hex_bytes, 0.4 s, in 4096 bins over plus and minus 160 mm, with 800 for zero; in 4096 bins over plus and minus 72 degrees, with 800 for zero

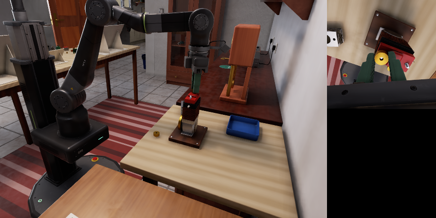R 123 256 690, 1 100 0, 7 0 -100, 23. Base. Camera 448, 1 45 89, 100 -2 0

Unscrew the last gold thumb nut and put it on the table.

8008008007FD8012FBFFF800800800
